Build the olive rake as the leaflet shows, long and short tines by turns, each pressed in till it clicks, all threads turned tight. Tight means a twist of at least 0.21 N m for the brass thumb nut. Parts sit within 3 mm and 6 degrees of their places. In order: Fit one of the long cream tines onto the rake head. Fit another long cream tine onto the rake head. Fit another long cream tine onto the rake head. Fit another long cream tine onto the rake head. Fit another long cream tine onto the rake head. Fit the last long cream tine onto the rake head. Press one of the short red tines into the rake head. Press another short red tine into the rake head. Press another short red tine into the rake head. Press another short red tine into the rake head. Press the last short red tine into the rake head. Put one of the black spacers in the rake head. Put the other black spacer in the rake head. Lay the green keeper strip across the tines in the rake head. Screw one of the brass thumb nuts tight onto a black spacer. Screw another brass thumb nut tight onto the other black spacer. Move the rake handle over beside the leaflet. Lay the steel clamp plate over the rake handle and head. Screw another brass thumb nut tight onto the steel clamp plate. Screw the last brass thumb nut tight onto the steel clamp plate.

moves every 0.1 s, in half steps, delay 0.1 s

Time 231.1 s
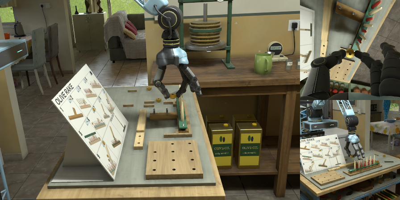C520 R518603535499600500597501523022t500477675i530595677m500522678r470595676e427464553

R536558456
R520576477
R507576492
R500560500
R500536503
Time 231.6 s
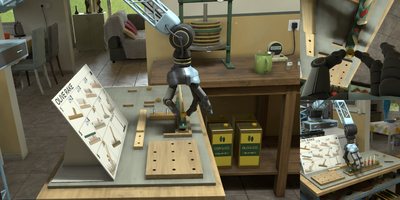C520 R523620529499600500597501523022t500477675i530595677m500522678r470595676e434480549

R500514503
hold
hold
R500500500
hold
R498504501
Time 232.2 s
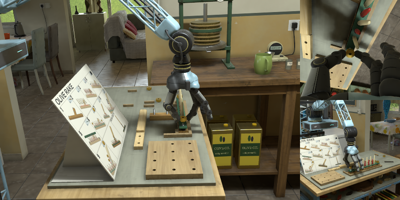C520 R523622529499600500597501523022t500477675i530595677m500522678r470595676e435481549

R498510501
R498516501
R500514500
R500508500
hold
